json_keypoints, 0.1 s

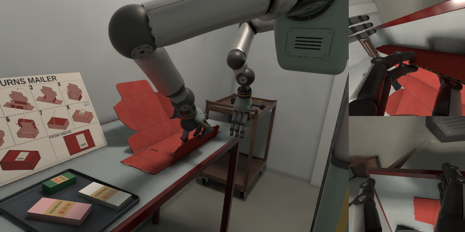R 281 -282 56, -1 -27 -96, 3 96 -27, 126, tips 0 -76 145, 23 74 146, 0 74 146, -23 74 147. L 379 -17 68, 5 -71 -70, 37 66 -65, 44, tips 0 76 144, 23 5 137, 0 14 133, -23 -74 147. Base. Camera -17 865 407, 48 -83 -28, -86 -51 6
{"right": {"points": [282.2, -249.8, 171.5, 279.3, -352.6, 75.7, 283.1, -212.0, 36.2], "thumb": [0.0, -75.9, 144.7], "index": [23.0, 74.1, 146.2], "middle": [0.0, 74.4, 146.4], "ring": [-23.0, 74.2, 146.8]}, "left": {"points": [373.0, 69.0, 152.1, 391.1, 4.5, 47.6, 367.6, -38.0, 89.3], "thumb": [0.0, 75.7, 144.5], "index": [23.0, 4.7, 137.1], "middle": [0.0, 14.0, 133.4], "ring": [-23.0, -74.1, 146.5]}, "base": [0.0, 0.0, 0.000]}

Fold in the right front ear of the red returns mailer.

{"right": {"points": [282.9, -249.9, 171.3, 279.9, -352.7, 75.5, 283.6, -212.1, 36.0], "thumb": [0.0, -75.4, 144.8], "index": [23.0, 74.0, 146.1], "middle": [0.0, 74.3, 146.5], "ring": [-23.0, 74.5, 146.6]}, "left": {"points": [390.1, 74.2, 141.9, 395.1, 5.4, 37.8, 380.0, -38.5, 89.0], "thumb": [0.0, 81.0, 142.6], "index": [23.0, 3.2, 138.0], "middle": [0.0, 14.2, 133.2]}, "base": [0.0, 0.1, 0.000]}
